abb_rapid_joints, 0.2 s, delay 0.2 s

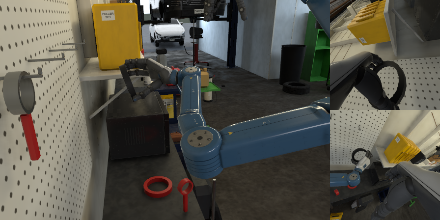R joints 141 18 -90 89 -77 94 -108, 601 60 834, 0 0 -100, 100 0 0, 136, tips 21 -15 175, 30 148 177, 6 149 178, -18 150 173, -40 147 146. L joints 71 42 -64 106 -8 -78 15, 922 316 561, 61 74 -28, -77 47 -42, 136, tips 21 22 171, 31 -159 170, 6 -162 169, -17 -156 169, -40 -153 142. Torso joints 794. Camera 135 1117 851, 56 -75 -35, -81 -59 -3
T_ROB_R: MoveAbsJ [141.4,17.6,-90.2,88.9,-76.5,94.3,-108.3], vmax, fine, tool0;
T_ROB_R: g_MoveTo 136.3;
T_ROB_R: Set_thumb [21.2,-15.5,175.3];
T_ROB_R: Set_index [29.9,148.5,177.0];
T_ROB_R: Set_middle [5.6,149.2,177.9];
T_ROB_R: Set_ring [-17.8,149.7,172.7];
T_ROB_R: Set_little [-39.9,147.0,145.9];
T_ROB_L: MoveAbsJ [71.4,42.2,-64.5,106.5,-8.4,-77.6,14.9], vmax, fine, tool0;
T_ROB_L: g_MoveTo 136.3;
T_ROB_L: Set_thumb [21.0,21.8,170.9];
T_ROB_L: Set_index [30.5,-159.1,170.5];
T_ROB_L: Set_middle [5.9,-161.8,169.5];
T_ROB_L: Set_ring [-17.3,-156.3,168.9];
T_ROB_L: Set_little [-39.7,-152.8,142.1];
Set_torso [794.1];

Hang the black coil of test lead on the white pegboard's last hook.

T_ROB_R: MoveAbsJ [141.5,17.7,-90.2,88.8,-76.5,94.3,-108.4], vmax, fine, tool0;
T_ROB_L: MoveAbsJ [76.0,49.1,-64.6,106.3,-8.1,-64.8,6.9], vmax, fine, tool0;
T_ROB_L: g_MoveTo 135.9;
T_ROB_L: Set_thumb [18.0,-8.4,175.9];
T_ROB_L: Set_index [29.1,-136.7,176.8];
T_ROB_L: Set_middle [5.6,-151.0,172.0];
T_ROB_L: Set_ring [-16.5,-148.5,170.9];
T_ROB_L: Set_little [-39.6,-152.9,142.3];
